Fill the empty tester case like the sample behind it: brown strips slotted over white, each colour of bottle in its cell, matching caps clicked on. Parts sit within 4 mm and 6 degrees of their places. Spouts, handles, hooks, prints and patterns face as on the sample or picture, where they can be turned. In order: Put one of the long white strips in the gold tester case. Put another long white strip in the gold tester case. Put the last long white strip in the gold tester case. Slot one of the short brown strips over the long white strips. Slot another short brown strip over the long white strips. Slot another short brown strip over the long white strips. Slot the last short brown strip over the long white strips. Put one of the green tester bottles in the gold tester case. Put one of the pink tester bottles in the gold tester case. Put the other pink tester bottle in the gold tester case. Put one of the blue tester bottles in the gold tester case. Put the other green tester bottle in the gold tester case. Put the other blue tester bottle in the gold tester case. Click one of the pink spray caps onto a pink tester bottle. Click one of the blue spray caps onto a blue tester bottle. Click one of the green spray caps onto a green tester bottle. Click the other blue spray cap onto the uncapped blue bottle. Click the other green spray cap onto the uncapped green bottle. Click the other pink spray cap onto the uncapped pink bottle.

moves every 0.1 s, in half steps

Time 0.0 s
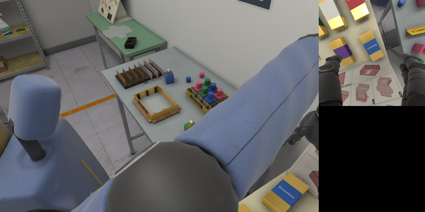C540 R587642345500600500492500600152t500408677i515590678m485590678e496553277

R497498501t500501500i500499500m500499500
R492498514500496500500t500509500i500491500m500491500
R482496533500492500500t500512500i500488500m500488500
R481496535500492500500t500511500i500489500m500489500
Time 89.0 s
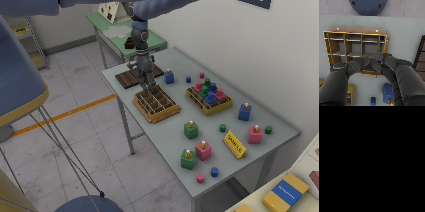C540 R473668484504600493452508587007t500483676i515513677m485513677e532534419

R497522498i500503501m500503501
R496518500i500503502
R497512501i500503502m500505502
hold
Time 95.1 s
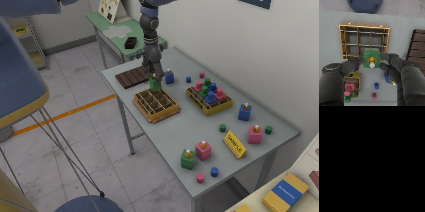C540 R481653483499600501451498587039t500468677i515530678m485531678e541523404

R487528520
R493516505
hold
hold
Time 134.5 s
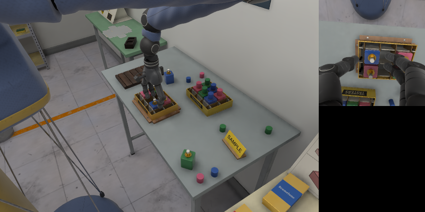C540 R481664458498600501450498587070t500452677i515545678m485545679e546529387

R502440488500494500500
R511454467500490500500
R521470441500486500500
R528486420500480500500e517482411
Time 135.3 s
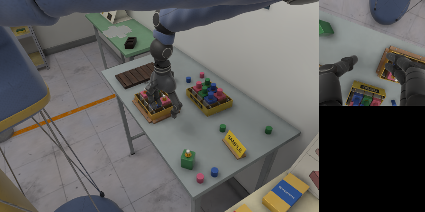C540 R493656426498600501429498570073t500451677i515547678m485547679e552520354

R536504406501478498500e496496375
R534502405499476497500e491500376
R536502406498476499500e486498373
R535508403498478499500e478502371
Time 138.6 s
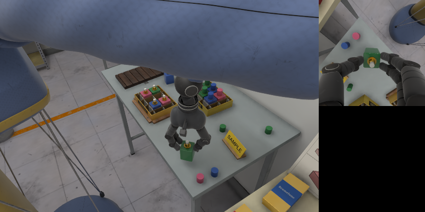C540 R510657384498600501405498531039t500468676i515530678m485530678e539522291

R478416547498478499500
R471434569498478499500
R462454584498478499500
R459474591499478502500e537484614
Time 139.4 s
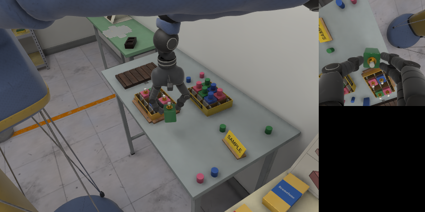C540 R496642419498600499400498496039t500468676i515530678m485530678e551516337

R457496595502478501500e505498615
R457496595502478501500e500502612
R456496592500478500500e494502611
R458496593501476498500e488502608
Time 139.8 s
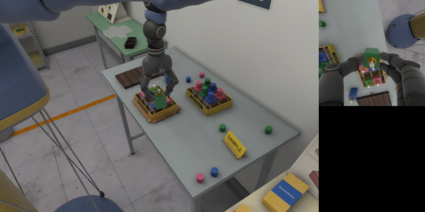C540 R487642440498600499402498479039t500468676i515530678m485530678e551515365

R458500593503476499500e484504603
R457506590502478501500e481508597
R459516587502478501500
R467532573502480501500
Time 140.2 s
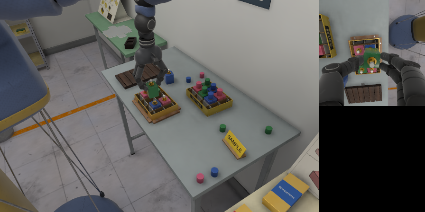C540 R478645460498600499408498462039t500468676i515530678m485530678e546517389

R474544554501482498500
R485544531501486498500
R491536511502492501500
R497518501502496501500
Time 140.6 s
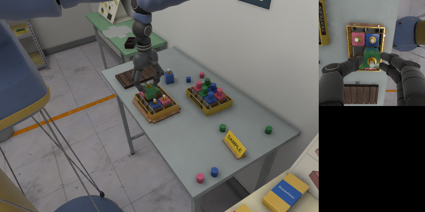C540 R475654469498600498412498452039t500468676i515530678m485530678e543524399

hold
hold
hold
R497498501
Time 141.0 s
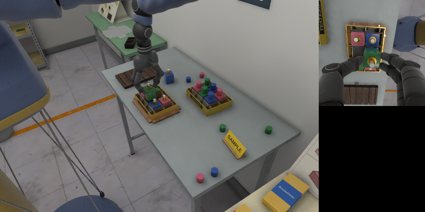C540 R475655468498600499413498452039t500468676i515530678m485530678e543525399

R496500503
R496502503
R497504501
R496506500e500502500
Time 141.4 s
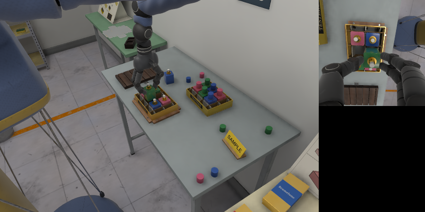C540 R475657469498600499413498452039t500468676i515530678m485530678e543526399

R496508500
R497508501
R497508501
R497508501
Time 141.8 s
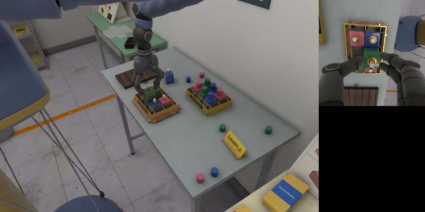C540 R474659469498600499413498452039t500468676i515530678m485530678e542527400

R498508499
R497508498
R496508500
R496508500
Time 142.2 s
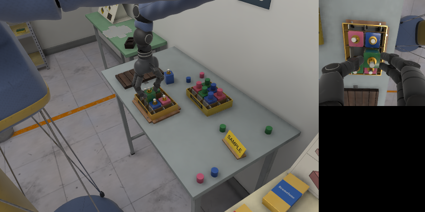C540 R474662469498600499413498452039t500468676i515530678m485530678e542528400

R497506501
R498506499
R498508499
R497508501
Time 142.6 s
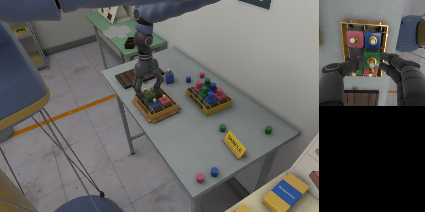C540 R474664469498600499413498452039t500468676i515530678m485530678e542530400

R497508501
R497508501
R497506501
R496506500
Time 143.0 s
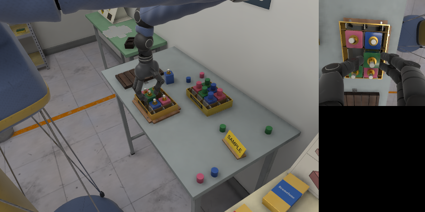C540 R475667469498600499413498452039t500468676i515530678m485530678e542532400

R496508500
R496508500
R497508501
R498508499
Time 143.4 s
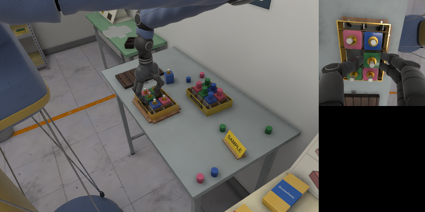C540 R474669469498600499413498452039t500468676i515530678m485530678e541534401

R498506499
R497502501
hold
hold
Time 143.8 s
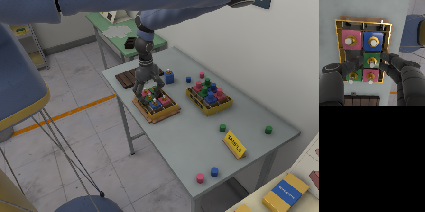C540 R474670469498600499413498452039t500468676i515530678m485530678e541535401

Rt500512497i500491498m500490498
Rt500505499i500496499m500496499
Rt500499500i500501500m500501500
Rt500498500i500502500m500502500
Rt500497500i500503500m500503500
Rt500496500i500504500m500504500
Rt500495500i500505500m500505500
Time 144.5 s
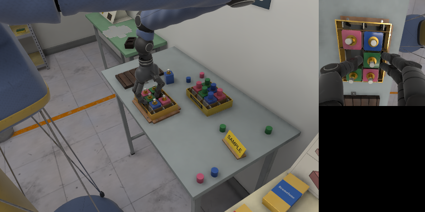C540 R474670469498600499413498452048t500464677i515534678m485534678e541535401

hold
hold
R498474499t500497500i500504500m500504500e503478499
R498452499t500490500i500510500m500510500
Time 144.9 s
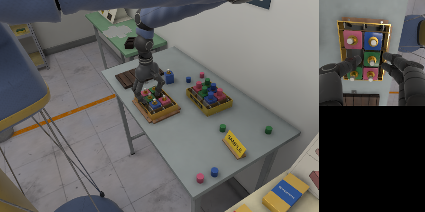C540 R475667469498600499412498452056t500460677i515539678m485539678e541533401

R500440504
R502442513498502503500
R515452536497506505500
R526468560494508506500
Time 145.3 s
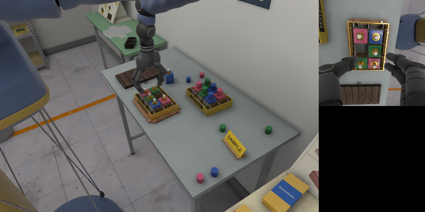C540 R477656474496600498411495454072t500452677i515547678m485547678e542525400

R537480582495510509500e488492530
R542490594494510510500e485498535
R544496598494510510500e479504546
R543498595497510510500e477508549
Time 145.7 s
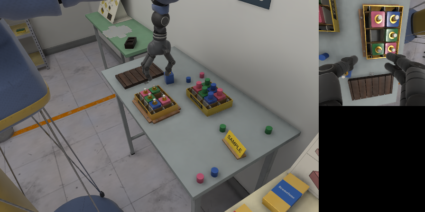C540 R487654495487599494409485462073t500451677i515547678m485547678e538524409

R543498595497512510500e474512552
R543502592497512510500e469518556
R540508589498510508500e464522560
R535514581499510506500e462524561
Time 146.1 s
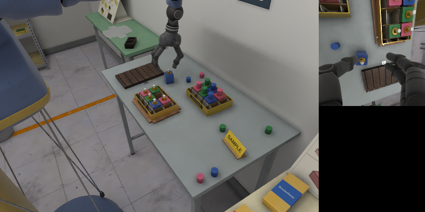C540 R497656515478597492408477470073t500451677i515547678m485547678e532527422

R522522556499508506500e468526546
R512524532501504503500
R505516512502502501500
hold
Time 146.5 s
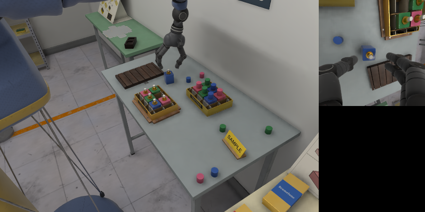C540 R500660522475596492407473473073t500451677i515547678m485547678e527531429

hold
hold
hold
hold
